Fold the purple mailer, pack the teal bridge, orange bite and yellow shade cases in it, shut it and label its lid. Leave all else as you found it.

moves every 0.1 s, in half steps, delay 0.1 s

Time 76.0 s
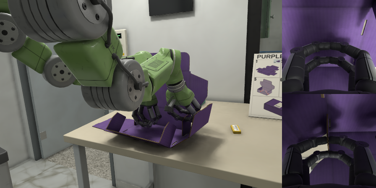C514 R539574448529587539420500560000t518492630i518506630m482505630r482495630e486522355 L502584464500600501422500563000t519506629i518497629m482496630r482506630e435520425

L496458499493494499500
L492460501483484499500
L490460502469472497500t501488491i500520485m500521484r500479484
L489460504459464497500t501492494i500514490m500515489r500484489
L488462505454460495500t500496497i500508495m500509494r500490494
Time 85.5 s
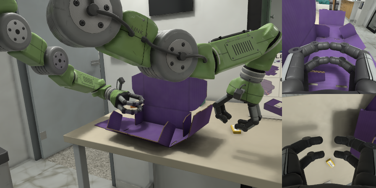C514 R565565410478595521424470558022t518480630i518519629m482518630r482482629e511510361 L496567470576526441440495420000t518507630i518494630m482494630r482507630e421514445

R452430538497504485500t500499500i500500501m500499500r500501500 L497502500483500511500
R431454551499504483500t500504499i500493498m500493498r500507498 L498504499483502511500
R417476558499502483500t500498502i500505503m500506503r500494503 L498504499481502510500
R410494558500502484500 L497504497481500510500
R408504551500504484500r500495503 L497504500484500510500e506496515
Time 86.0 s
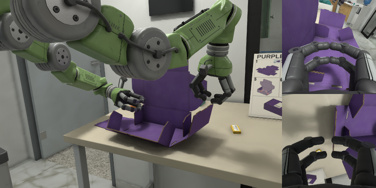C514 R549551422495598520422484560014t518484629i518514629m482514629r482486629e499508360 L496566471574526438442480421000t518507630i518494630m482496629r482508630e423511449

R407518537500504484500t500499501 L498504499484502510500
R404532521500502484500m500501501 L498502499481502510500m500499500r500498499
R411548504500502484500 L498504499482500509500
R423562485500504484500 L498506496
R447552482499502489500
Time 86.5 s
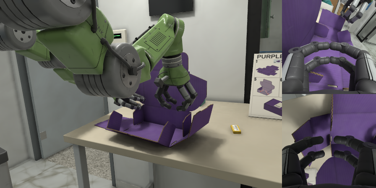C514 R525559428511597519423497563019t518482631i518517630m482518631r482482631e485514351 L496564472572526436444468424000t518507630i518494630m482496629r482509630e424509452

R478526489500500494500 L498508493494502500500t500499499
R497506497
hold
hold
Lr500498498
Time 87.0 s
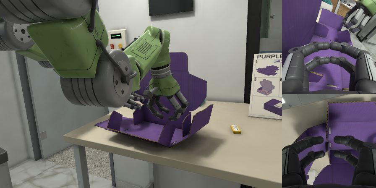C514 R520564426516597519423500564019t518482631i518517630m482518631r482482631e481517345 L497565471572526436444468424000t518507630i518494630m482496629r482509630e424509452

hold
R497498497 Lm500498500
Lr500498499
Lm500498500
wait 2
R503524500501500498500
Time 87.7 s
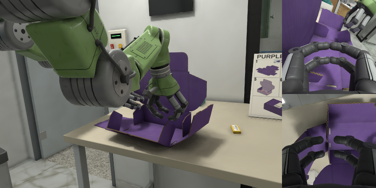C514 R520564426516597519423500564019t518482631i518517630m482518631r482482631e481517344 L496565471572526436444468424000t518507630i518494630m482496629r482509630e424509452

R506546500t500503500i500498501m500497500r500503500
R503546500501500498500t500506500i500496501m500495500r500505500
R499532502i500495500m500495500r500505500 L498508496
R497516503t500504500i500495500m500495500r500505500
R497506503t500503500i500494500m500495500r500505500
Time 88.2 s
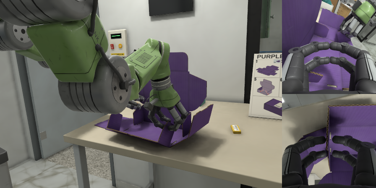C514 R520573426516597519423500564010t518487631i518514631m482514631r482487631e480519343 L497565472572526436444468424000t518507630i518494630m482496629r482509630e424509452

Rt500503500i500495500m500495500r500505500
Rt500503500i500495500m500495500r500505500
Rt500504500i500494500m500495500r500506500
Rt500504500m500495500 Lt500498499
Rt500502498i500495497m500496497r500505497
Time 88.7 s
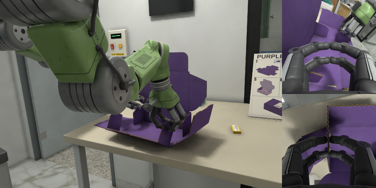C514 R520573426517597520423500564000t518491631i518508632m482507631r482493632e481519343 L496565472572526436444468424000t518507630i518494630m482496629r482509630e424509452

Rt500507494i500486490m500487491r500513490
R506502505505500497500t500513489i500478482m500480483r500521482
R509500511509500492500t500514489i500477481m500478482r500524481
R514500517515500489500
R516500521517500486500
R518502523518502484500i500478483m500477481
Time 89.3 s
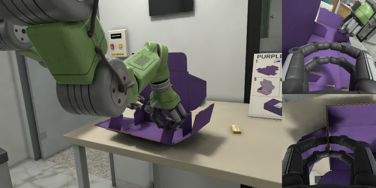C514 R522574428521594525423500563000t518492629i518506630m482507631r482493631e480520341 L497565472572526436444468424000t518507630i518494630m482494629r482508630e424509452

R516504524520502485500
R518508523521502484500
R516512521521502484500e495504488 Lm500501499r500498499e498514496
R515516520518502484500t501514491i500479486r500523480
R513520516516502487500 Lm500502499
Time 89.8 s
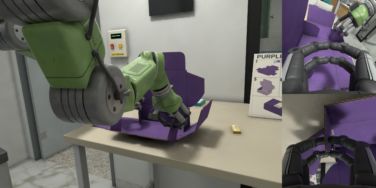C514 R527574435533585541422500563000t518491629i518506629m482507631r482494632e478522338 L497565472572526436444468424000t518507630i518494630m482493629r482508630e424509452

R511522512513502490500 Lm500502500
R508522506509502492500 L500504497498500499500
Ri500478485m500478482 L498506496509500489500
L497508495521500481500r500498499
L497510495525500479500m500502499
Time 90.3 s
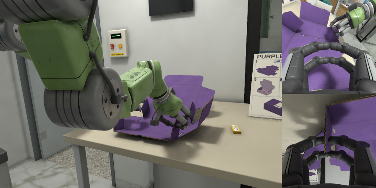C514 R529574438540577549423499563000t519491629i518506628m482506630r482493631e478523335 L496566471573525436443471424000t518507630i518494630m482494630r482507629e424511451

L497510495521500481500
L500508494517500486500
L504506495515500489500
L506506492512500489500t500499499r500497499
L506506492511500491500
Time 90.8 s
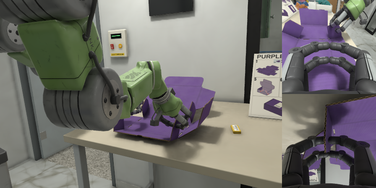C514 R529574438540577550423499564000t519491629i518506628m482506630r482493631e478523335 L495568469576525440440495420000t518507630i518494630m482494629r482507629e421515445

L504506495507500495500
hold
hold
hold
hold
R503512497 L502468501
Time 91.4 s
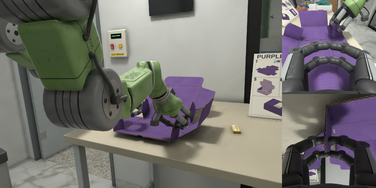C514 R529574438540577550423499564000t519491629i518506628m482506630r482493631e478523335 L496569468577525442440502420000t518507630i518494630m482494629r482507630e420517443

R503504497 L502442501501500498500
R501502498 L501448498508508499500r500498499
L501464498517518501500
R496502492496500502500 L503470500530530504500
R492500485491500505500 L504474498542540506500
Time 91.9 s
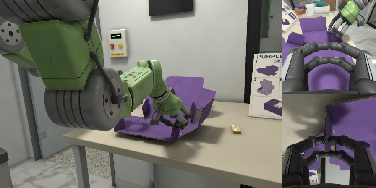C514 R529574438540578549423499564000t519491629i518506629m482506630r482493631e478523335 L496559468574529439435507424000t518507630i518494630m482494629r482507630e420514441

R484500479487502510500t499515489i500478483 L507476495546544505500
R481498473483502514500 L508478491546544505500
R479498469482500516500 L512488486546544507500
R478500471479500516500 L514502483546542507500
R478500471479500516500 L512510486547542506500
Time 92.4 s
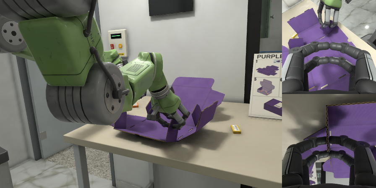C514 R525574432532587539423500564000t518492629i518506630m482507630r482493631e478521336 L498555467546559434411527462000t518507630i518494630m482494629r482507630e428508444

R478500471482500516500 L509516489547544506500
R479500475483500514500 L508516491546544507500
R483500480484500513500t501513490i500477481r500523481 L506518492546542507500t500498499
R487500484488500511500 L506520492546542505500
R491500489492500506500 L505520491546542505500
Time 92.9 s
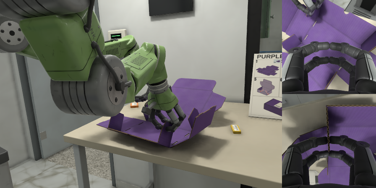C514 R519574425520595523423500564000t518492629i518506630m482507630r482493631e479518339 L500560465518587454405527513000t518507630i518494630m482494629r482507630e435508439

L504518493547542506500
L504518493547542506500
L504520493543540505500
L502522494536534504500
L503522497522518502500
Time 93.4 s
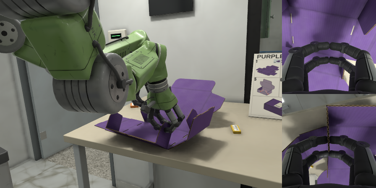C514 R518574424517596520423500564000t519492629i518506630m482507630r482493631e479518340 L501566465502600490418507557000t518507630i518494630m482494629r482507630e436515428

L503522497509506502500
L503522497
L501520498
L498512499
Ri500477480r500523482
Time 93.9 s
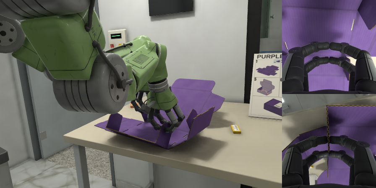C514 R518574424517597520423500564000t519492629i518506630m482507630r482493631e479518340 L502572464499600500423499564000t518507630i518494630m482494629r482507630e436518426

hold
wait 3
R497500497 L497498497
hold
hold
hold
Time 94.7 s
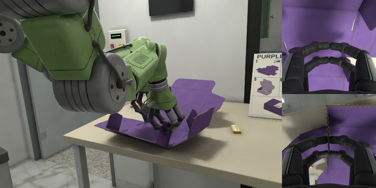C514 R518574424517596520423500564000t519492629i518506630m482507630r482493631e479518340 L501572464500600500423500564000t518507630i518494630m482494629r482507630e435519425

Ri500476479r500523483 L501526498
Rt500510493i500481485m500483488r500518488 L505554497500502500500
R498498499t500504498i500493496m500493497r500507497 L507566495501504498500
Rt500499500i500500501m500501500r500500501 L505564497501504498500
Ri500501500r500499500 L503552497
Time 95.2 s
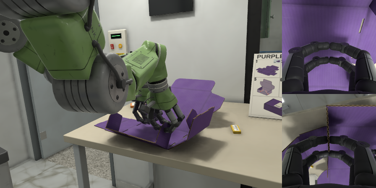C514 R518574424517597520423500564000t519492630i518506630m482506631r482493631e479518340 L503584464499600500425500566000t518507630i518494630m482494629r482507630e436520425

Rt500498500i500502500m500502500r500498500 L500540497
Rt500497500i500502500m500503500r500497500 L498534499
R500494500t500494501i500507500m500507500r500493500 L497532500
R503464505t500491500i500510500m500510500r500491499 L496528499t500496499i500506498m500506498r500494498
R511436515t500494500e508500522 Lt500490495i500514492m500514492r500486492e500502500
